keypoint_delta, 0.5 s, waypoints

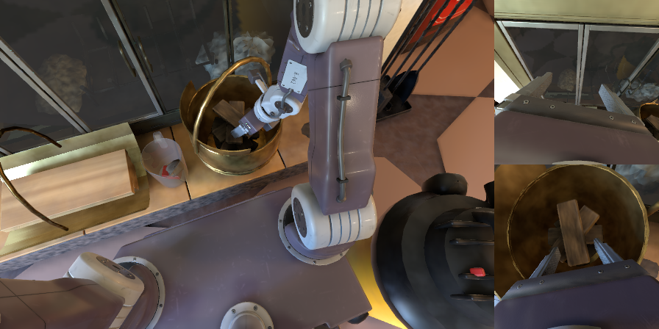R -1 667 428, -34 89 30, 67 1 74, 80. L -477 322 296, -31 47 83, 95 17 26, 110. Camera 855, 0 91 41, 100 0 0

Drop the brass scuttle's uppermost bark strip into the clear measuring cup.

R498502500529501530475499471 L499500500501500500501501500
